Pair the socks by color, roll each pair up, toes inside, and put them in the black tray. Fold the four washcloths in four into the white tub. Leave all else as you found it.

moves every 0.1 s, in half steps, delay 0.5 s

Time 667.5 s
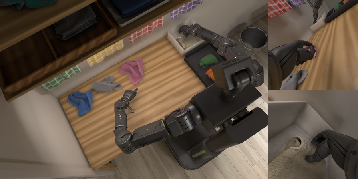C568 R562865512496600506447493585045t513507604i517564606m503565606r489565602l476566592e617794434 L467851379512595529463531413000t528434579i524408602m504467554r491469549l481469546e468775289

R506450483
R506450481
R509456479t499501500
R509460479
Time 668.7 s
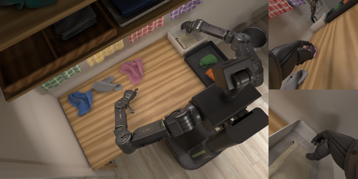C568 R564846506496600506447493585038t513514605i517564606m503565606r489565602l476566592e636788437 L467851379512595529463531413000t528434579i524408602m504467554r491469549l481469546e468775288

Lt494540526i495504502m500491534r500501524l501504511
Lt490559524i494504503m499465548r499482546l500495533
Lt489555512i496502502m499446538r498452547l497467543
Lt490537500m499454517r498447527l495440525
Lt494522496l496453507
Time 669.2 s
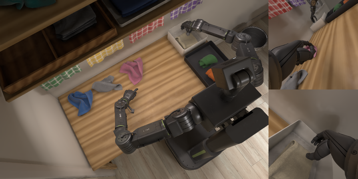C568 R564845506496600506447493585038t513514605i517564606m503565606r489565602l476566592e637788437 L467851379512595529463531413000t528435581i524408602m504467554r491469550l481469546e468775288

Lm500491499r500485499
Lm500496499r500491499l499492497
R502492496t500497500i500503500m500503500r500503500l500503500 L502498502500496500500t499493500i500505500m500505499r500504499l500508504
R501480494500496500500 L502498512498490500500t499486501i500511501m500511500r500510499l500510504
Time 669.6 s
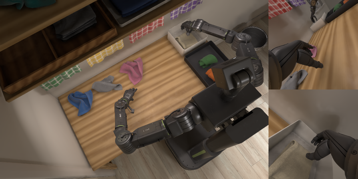C568 R564845506496600506447493585038t513514605i517564606m503565606r489565602l476566592e637788437 L467851379512595529463531413063t518495607i518411604m504426606r490440602l481452588e468775288

R501466488498490498500 L505498523496482500500t500485501i500510500m500512500r500510499l500511503
R501454478498484498500 L506498535492474499500t500488500i500506499m500512500r500511500l500505501
R498450468498480498500 L507500541492470499500t500495500i500507499m500512500r500505500l500502499
R497452459498480500500 L506500545492466501500t500496500i500509500m500505500r500505500
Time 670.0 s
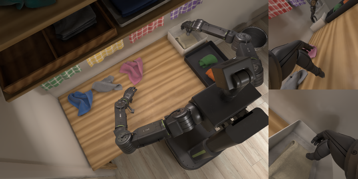C568 R564845506496600506447493585038t513514605i517565606m503565606r489565602l476567592e637788437 L467851379512595529463531413080t513510603i518413605m503411605r489414603l477415587e468775288

R496460453498480500500 L509502543492466501500t500496500i500504500m500505500r500504500
R496468451498482500500 L513500544494470499500t499500500m500501500l499501499
R496474451498484498500 L511500540494472497500t500496500i500502500m500503500
R495480447498484498500 L503502537494472499500t500499500i500501500m500501500l500501500
